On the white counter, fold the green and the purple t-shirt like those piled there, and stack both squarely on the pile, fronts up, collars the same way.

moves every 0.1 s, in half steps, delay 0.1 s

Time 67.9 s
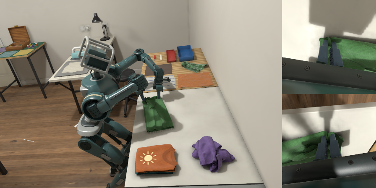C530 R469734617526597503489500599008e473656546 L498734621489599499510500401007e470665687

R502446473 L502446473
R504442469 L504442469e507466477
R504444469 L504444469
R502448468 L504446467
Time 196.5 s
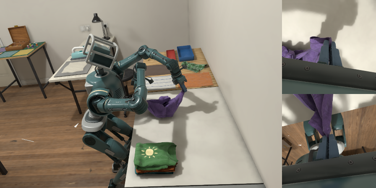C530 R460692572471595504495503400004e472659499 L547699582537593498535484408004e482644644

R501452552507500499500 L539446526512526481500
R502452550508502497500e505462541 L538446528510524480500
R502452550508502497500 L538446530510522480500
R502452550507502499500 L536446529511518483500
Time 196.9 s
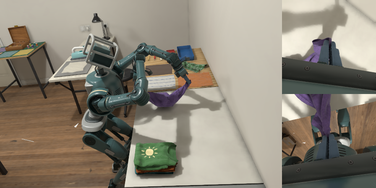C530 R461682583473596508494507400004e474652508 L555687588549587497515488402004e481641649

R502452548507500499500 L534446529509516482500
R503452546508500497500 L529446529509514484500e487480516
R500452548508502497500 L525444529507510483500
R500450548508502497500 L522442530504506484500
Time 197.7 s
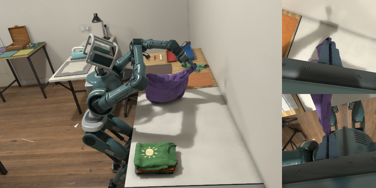C530 R462660603476595520493519402004e474640525 L566663601567574496499496400004e477635656

R502440550514502497500 L519434540501504486500
R500442548514502497500 L517436539503502486500e487484512
R501444546514502497500 L517436539503502486500e485484511
R500446543514502497500 L515440538503502488500e489488511
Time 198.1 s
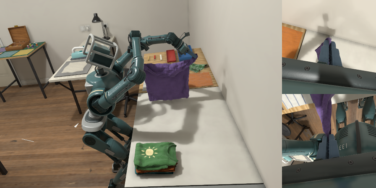C530 R462648613479593530492529405004e470634533 L570649609575566496497498400004e474632660

R503450542514502497500 L514444536501502487500e490490513
R503456536512502498500 L513450531500502489500
R500458532512502498500 L512456529502502490500
R500466526509500499500 L508464523501500492500
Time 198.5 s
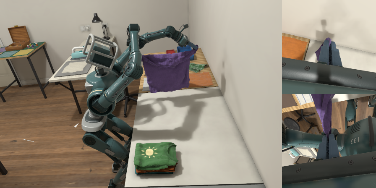C530 R463637622481590539491538408004e467630540 L573637617580560495495499400004e473630662

R501476520507500499500 L506472517502500494500
R500488511 L504484510
hold
hold
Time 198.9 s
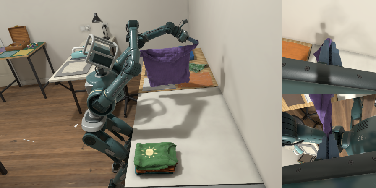C530 R463633625482589542491542409004e466629542 L574633620582558496495500400004e472630662

R500500500
hold
hold
hold
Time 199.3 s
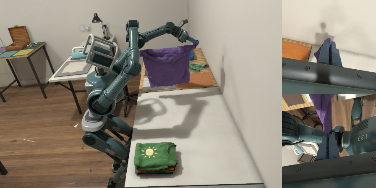C530 R463633625482589543491542410004e466629542 L574633620582558496495500400004e472630662

hold
B500497500
B500492500
B500486500
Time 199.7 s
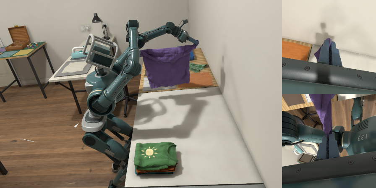C530 R463633625482589542491541409004e466629541 L574633619582558496495500400004e472630660

B500480500
B500474500
B500470499
B500467499
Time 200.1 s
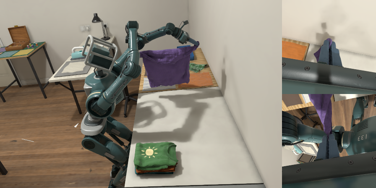C530 R462633616482589542491541409004e465629530 L574633610582558496495500400004e472630650

B500465500
B500464500
B500464500
B500466500
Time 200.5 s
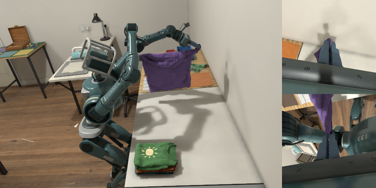C530 R462633600482589543491542410004e465629515 L573633594582558496495500400004e471630635

B500468500
B500472499
B500476499
B500481500
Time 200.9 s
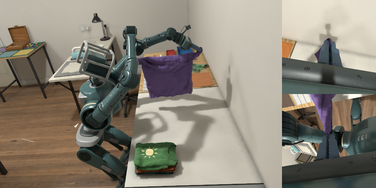C530 R461633587482589543491542410004e464629503 L572633581582558496494500400004e471630622

B500487500
B500494500
hold
hold
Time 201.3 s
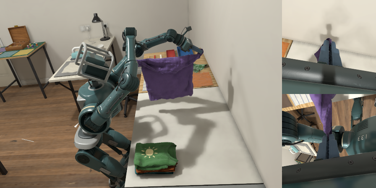C530 R461633582482589543491542410004e464629499 L572633576582558496494500400004e470630619

hold
hold
hold
hold
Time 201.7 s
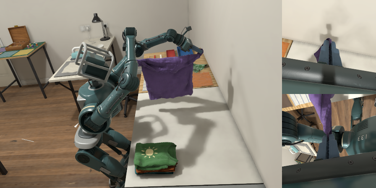C530 R461633583482589543491542410004e464629500 L572633577582558496494500400004e470630619

hold
hold
hold
hold
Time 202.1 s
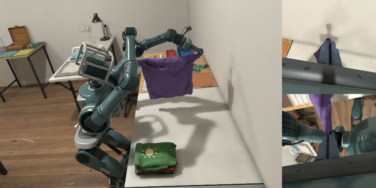C530 R461633583482589543491542410004e464629500 L572633577582558496494500400004e470630619

hold
hold
hold
hold
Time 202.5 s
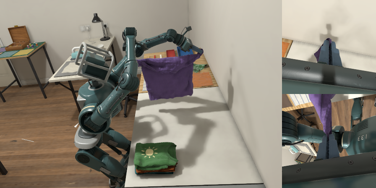C530 R461633583482589543491542410004e464629499 L572633577582558496494500400004e470630619

hold
hold
hold
hold
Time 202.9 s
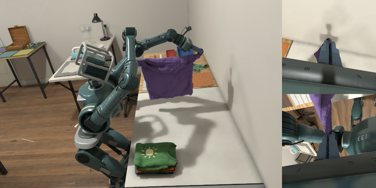C530 R461633583482589543491542410004e464629500 L572633577582558496494500400004e470630619

hold
hold
hold
hold
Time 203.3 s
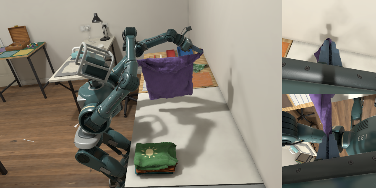C530 R461633583482589543491542410004e464629499 L572633577582558496494500400004e470630619

hold
hold
R497510490497500501500 L501508492497502501500
R495520481495498502500 L503518482
R494528472494498504500 L505528472495502502500
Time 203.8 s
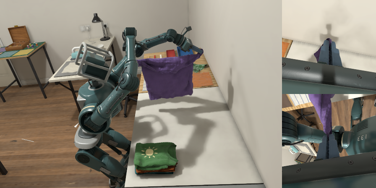C530 R460634582482589541491540409004e465630498 L572634576581558494494499400004e471631619

R494532467494498504500 L504534467492502503500
R493536463492498503500 L503536465492504503500
R493538463490498503500 L504538463492504503500
R494540461490498504500 L503540460491504505500
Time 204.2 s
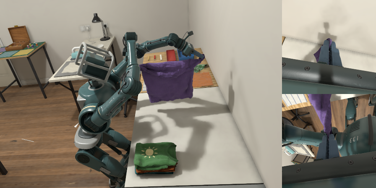C530 R459641574479591537491536407004e468634491 L573641569580559490492494400004e473633617

R495544457490498504500 L502544458490506504500
R496546455490498504500 L501546455490506504500e509512495
R495550453488498504500 L500550452490506504500
R494552450488498504500 L499552448490506504500
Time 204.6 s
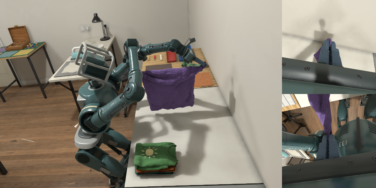C530 R458651566476592529492528404004e471639484 L573650560577561483489487401004e476636616

R495554448488498504500e504524457 L499554448490506504500
R497554447488498504500 L499554448490506504500
R495552447488498504500 L499552448488506504500
R497548449488498504500 L499548448488506504500
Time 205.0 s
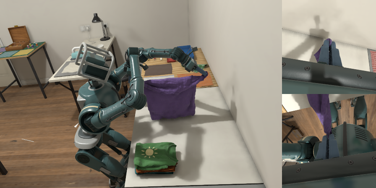C530 R457662554473594521492520402004e472645474 L573662549574562475486479403004e479641613

R497546449488498502500 L499546448490506504500e513518479
R497544449490498503500 L498544450490506504500e511518477
R497542447492498503500 L497542447488506504500e513522479
R497540447492498503500 L499542448488506504500e513526477
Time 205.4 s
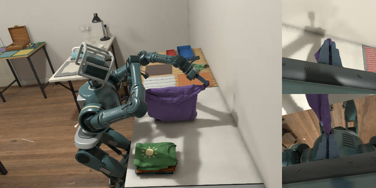C530 R456672543471595514493512401004e471651466 L572671538571563467482471406004e482646609

R496542445492500503500 L498540445488506504500
R496542445492500503500 L497540443490506504500
R498540445492498503500 L497538443488508504500
R497538447492498503500 L499536448488506504500
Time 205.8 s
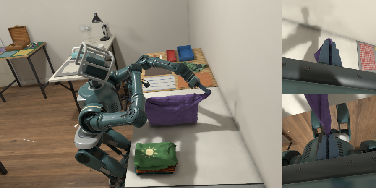C530 R455681532469595509494507400004e469658456 L572680526567562459480462410004e484652603

R497534449492498503500e481522460 L500534451488506502500
R497530454492500503500e481518462 L499530454490504503500
R498528461495500502500e483520467 L497526460492504503500
R500522468e485518477 L498520467493504501500
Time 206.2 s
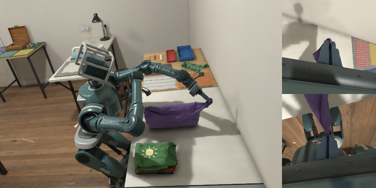C530 R454688521467594504494502400004e465662448 L571687516564560452477455414003e485658597

R498518473497498501500e487512480 L500518474493504501500
L501510487
R499502497497500501500
hold
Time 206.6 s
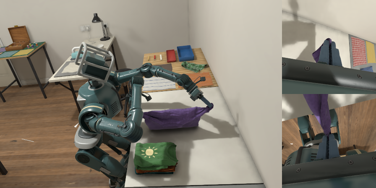C530 R454691517466594502495501400004e464664446 L571690511562559448476451416003e486661595

R500500500 L500500500
hold
hold
hold
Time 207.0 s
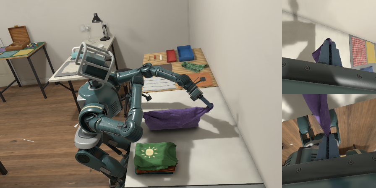C530 R454691517466594502495500400004e464664446 L571690511562559448476452416003e486661595

hold
hold
hold
hold
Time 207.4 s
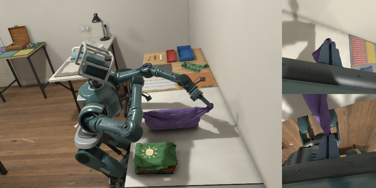C530 R454691517466594502495500400004e464664446 L571690511562559448476452416003e486661595

hold
hold
hold
hold
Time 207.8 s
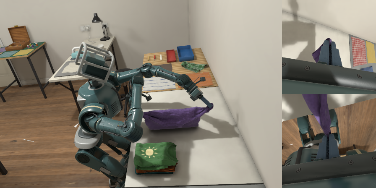C530 R454691517466594502495500400004e464664446 L571690511562559448476452416003e486661595

hold
hold
hold
hold
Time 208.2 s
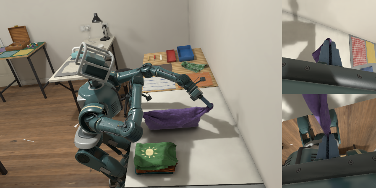C530 R454691517466594502495500400004e464664446 L571690511562559448476452416003e486661595

hold
R500506504 L501506503502498501500
R501514507 L501514507
R500522511 L502522512504500501500
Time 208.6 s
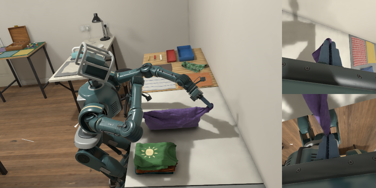C530 R454692518466594502495500400004e464664446 L571691512562560449477452415003e486661595

R499526513 L501526513504500501500
R500528515 L499528513506498502500
R501530513 L501530513506498502500
R500532515 L502532516506498502500
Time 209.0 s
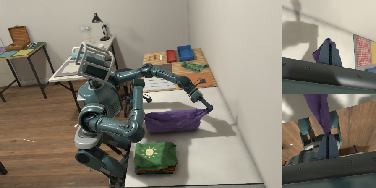C530 R454698520466594502495500400004e466667448 L571696514562562452478455413003e487662596

R502530518 L500532517506500502500e501500507
R502532518 L500532517506500502500
R500534517 L501532520506498502500
R501534520 L501538520506498502500
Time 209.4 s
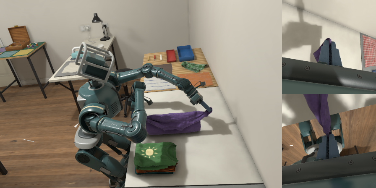C530 R455705524466594501495500400004e469671451 L571703518561565455479458412003e487663598

R501534520 L501536520506498502500
R502534518e509510510 L502534518506498502500
R500536515 L502536516506498502500
R500536515 L501536513506498502500
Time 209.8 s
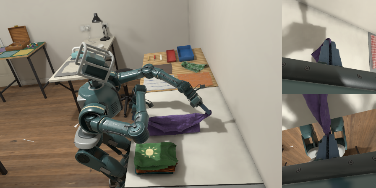C530 R455712528466594501495500400004e471673453 L572711522561568459481462410003e488665600

R499538513 L501538513506498502500
R501540513 L501538513507498503500
R499542513 L501540513507500503500
R499540513 L502542512507500505500
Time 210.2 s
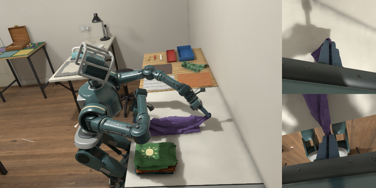C530 R455720531466594501495500400004e473678456 L572719525560571463483466408003e488669599

R500540511 L504540512507498505500
R500538511 L503536510506498502500
R501532509 L503530508506498502500e498508488
R499526508 L501526507
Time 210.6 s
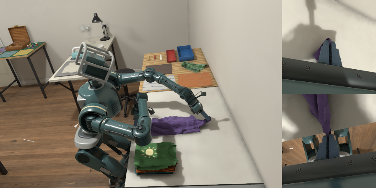C530 R455729533466594501495500400004e474683457 L572727527558574466485469406003e489672598

R500520506 L500520504504500501500
R499512504 L500512504
hold
hold
